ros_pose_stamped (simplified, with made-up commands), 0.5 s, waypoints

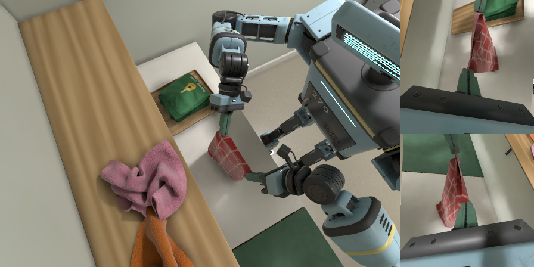R 489 -86 362, 40 65 -65, 85 0 52, 2. L 481 81 367, 46 -45 -77, -86 0 -51, 2. Base. Camera 670 117 1044, -15 -31 -94, -91 42 0
right_pose: {position: {x: 0.4891, y: -0.0858, z: 0.3620}, orientation: {x: -0.572, y: -0.706, z: -0.415, w: 0.054}}
right_gripper: {position: 0.0016}
left_pose: {position: {x: 0.4811, y: 0.0812, z: 0.3675}, orientation: {x: -0.621, y: 0.706, z: -0.340, w: 0.027}}
left_gripper: {position: 0.0022}
base: {forward: 0.0000, left: 0.0000, turn_left: 0.000}

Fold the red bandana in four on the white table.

right_pose: {position: {x: 0.4593, y: -0.0855, z: 0.3988}, orientation: {x: -0.584, y: -0.704, z: -0.398, w: 0.074}}
right_gripper: {position: 0.0000}
left_pose: {position: {x: 0.4511, y: 0.0795, z: 0.4049}, orientation: {x: -0.637, y: 0.705, z: -0.311, w: 0.020}}
left_gripper: {position: 0.0019}
base: {forward: 0.0000, left: 0.0001, turn_left: 0.000}
